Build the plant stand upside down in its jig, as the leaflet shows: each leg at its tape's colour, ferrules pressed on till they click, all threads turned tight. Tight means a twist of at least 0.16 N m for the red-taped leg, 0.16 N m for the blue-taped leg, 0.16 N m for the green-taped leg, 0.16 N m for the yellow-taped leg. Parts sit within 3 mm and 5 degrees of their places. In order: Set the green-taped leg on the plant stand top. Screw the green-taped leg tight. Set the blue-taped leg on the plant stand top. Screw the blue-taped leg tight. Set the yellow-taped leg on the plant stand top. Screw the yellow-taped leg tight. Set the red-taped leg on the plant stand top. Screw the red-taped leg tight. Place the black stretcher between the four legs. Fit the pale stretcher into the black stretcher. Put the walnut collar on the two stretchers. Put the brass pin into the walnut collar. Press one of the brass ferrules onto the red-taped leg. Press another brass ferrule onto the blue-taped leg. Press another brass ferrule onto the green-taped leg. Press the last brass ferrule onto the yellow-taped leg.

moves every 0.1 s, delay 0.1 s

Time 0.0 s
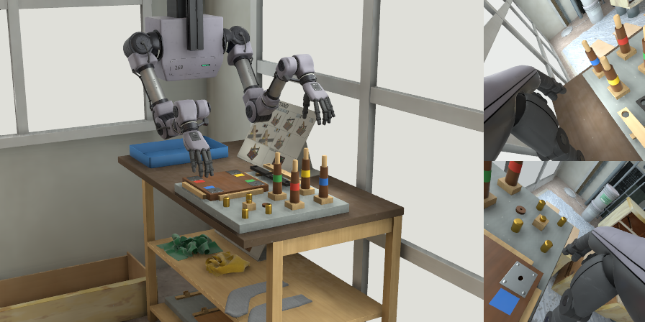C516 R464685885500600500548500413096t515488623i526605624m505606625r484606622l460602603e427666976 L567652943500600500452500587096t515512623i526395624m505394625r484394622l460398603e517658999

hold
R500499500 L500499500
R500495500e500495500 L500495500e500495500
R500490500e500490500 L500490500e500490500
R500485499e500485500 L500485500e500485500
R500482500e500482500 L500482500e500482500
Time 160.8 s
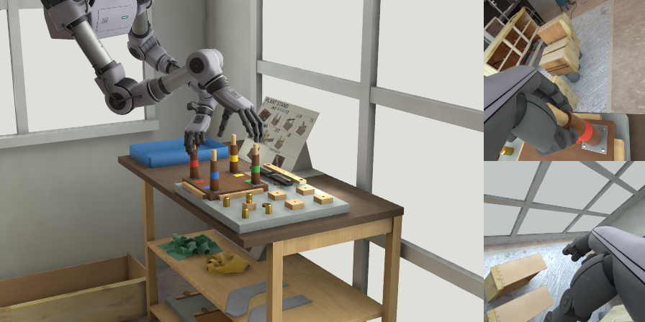C516 R499622752500600500593500464096t515488623i526605624m505606625r484606622l460602603e412604798 L454679926500600500543500590020t515471624i522436625m505436625r488457555l472460551e405587965

L500500500501554501500
L500500500501553501500
L500500499501537501500
L499499499501517501500
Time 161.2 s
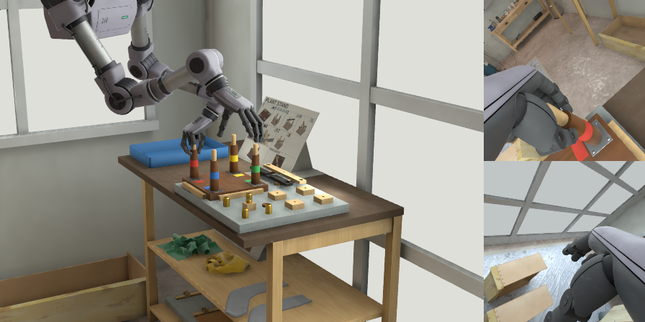C516 R499622752500600500593500464096t515488623i526605624m505606625r484606622l460602603e412604798 L454679926501600499594500534020t515471624i522435625m505436625r488457555l472460551e406603945

hold
hold
L500500500501498501500t501479493i499511497m500508497l500499500
L500500500501495500500t500490498i500505499m500504499
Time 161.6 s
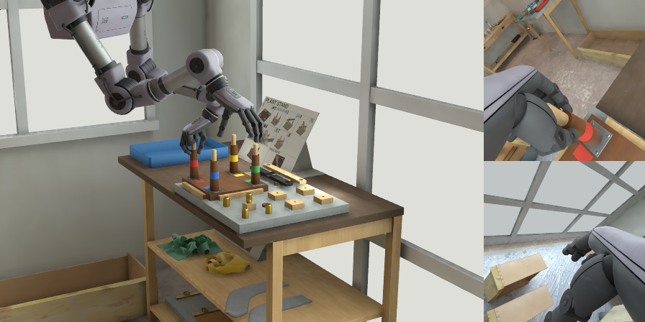C516 R499622752500600500593500464096t515488623i526605624m505606625r484606622l460602603e412604798 L454679926500600499599500510020t516471624i522436625m505437625r488457555l472460551e406606940

L499500500501485500500t500501500i500500499m500501500l500501500
L499500500500472500500i500499500m500500499l500501500
L500500500500458500500t501500500m500499500
L500500500500449500500t501500500m500499500
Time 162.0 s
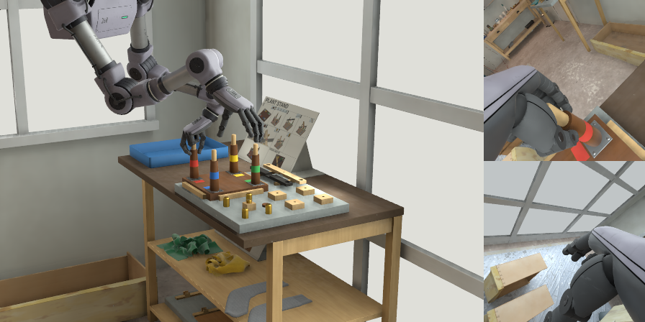C516 R499622752500600500593500464096t515488623i526605624m505606625r484606622l460602603e412604798 L454679926500600501595500532024t515474624i522434625m505436625r488457555l472461551e406602946

L499499500499445500500t501501500i500498500m500498500
L499499500499444499500t500504500i500495500m500494500r500501502l500500501
L500499500499442499500t500505500r500501505l500501504
L500500501499442499500t500503500r500501505l500502506
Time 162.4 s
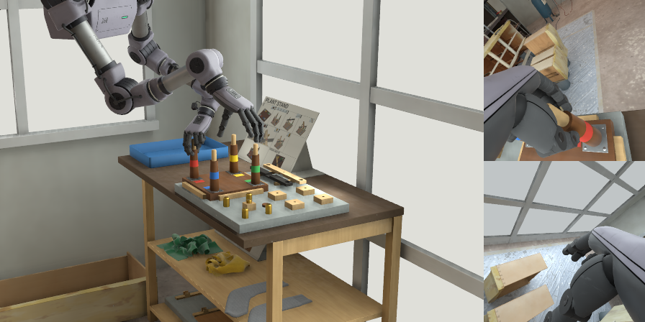C516 R499622752500600500593500464096t515488623i526605624m505606625r484606622l460602603e412604798 L454679925500600501546499589028t515475624i522432625m505433625r488457556l472461551e404587965

L500500501499445499500t500501500r500501505l500502505
L499500500500446499500r500501505l500501504
L499500500500450499500r500501504l500500503
L499500499499456498500r500501503
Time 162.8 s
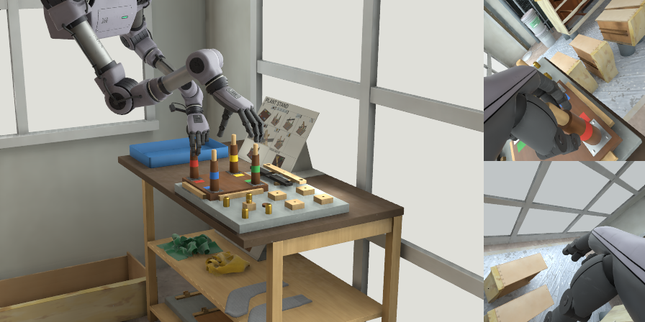C516 R499622752500600500593500464096t515488623i526605624m505606625r484606622l460602603e412604798 L454679926499600501476498597035t515478624i523429626m505429625r489459562l473463557e393576972

L500500500500457498500
L500500499500460499500
L500500499500462499500
L500500499501463499500
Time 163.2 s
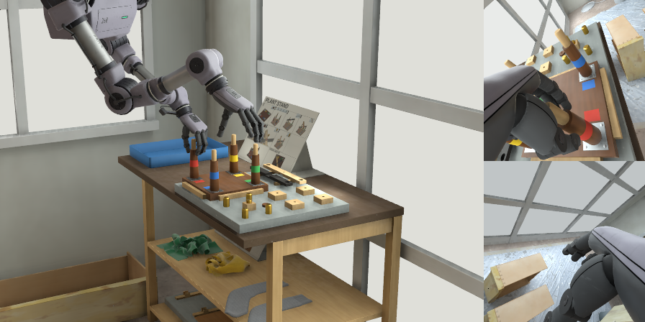C516 R499622752500600500593500464096t515488623i526605624m505606625r484606622l460602603e412604798 L454679926498600500417499556035t515478624i523429626m505429625r489460566l473463559e375581960

L500500499501462499500
L500501498501461499500
L500501499501458499500
L500501500501451499500
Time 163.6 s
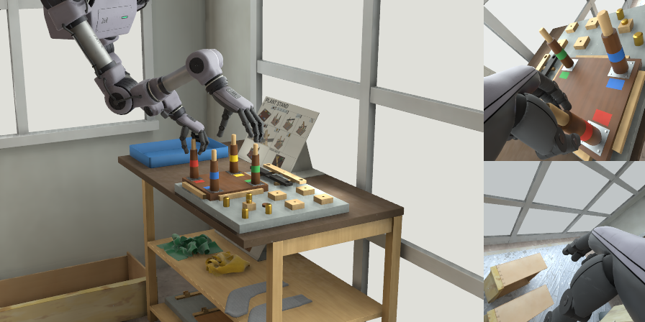C516 R499622752500600500593500464096t515488623i526605624m505606625r484606622l460602603e412604798 L454679926499600499401499512035t515478624i523429626m505429625r489460566l473463559e365587946

L501500500502446499500
L501500499502444499500
L501500499501444500500
L500500500501442500500
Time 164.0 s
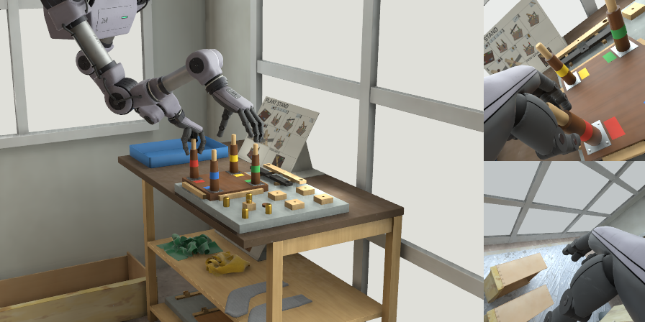C516 R499622752500600500593500464096t515488623i526605624m505606625r484606622l460602603e412604798 L454679926500600500423500436035t515478624i523429626m505429625r489460566l473463559e363596927

L500500500501442501500
L500500500501444501500
L501499500501443501500
L501499500501443501500
